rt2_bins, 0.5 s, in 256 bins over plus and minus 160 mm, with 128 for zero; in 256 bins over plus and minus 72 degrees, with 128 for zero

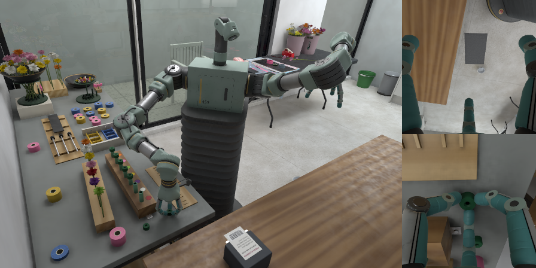R 522 -98 17, 0 0 -100, 97 26 0, 22, tips 0 -21 145, 15 9 144, -15 9 144. L 47 504 405, 0 0 -100, 0 -100 0, 142, tips 0 82 147, 71 -41 147, -71 -41 147. Base. Camera 1271 154 858, -85 -15 -51, -20 98 4

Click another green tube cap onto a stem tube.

0 128 129 144 128 128 128 173 128 125 127 130 129 128 126 130 128 128 128 128 128 128 128 0 128 128 128 128 128 128 128 128 128 128 128 128
